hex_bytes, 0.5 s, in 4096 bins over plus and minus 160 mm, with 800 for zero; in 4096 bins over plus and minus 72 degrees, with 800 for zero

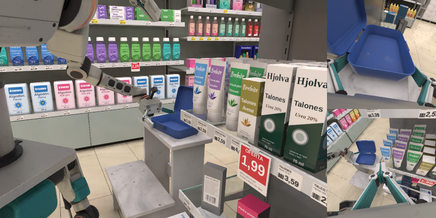R -23 -63 531, 48 55 68, 81 0 -58, 0. L 16 355 1022, 55 34 -76, -81 0 -59, 144. Camera 494, 0 27 96, 100 0 0

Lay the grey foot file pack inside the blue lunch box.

800800800800800800FFF878931386884787829000
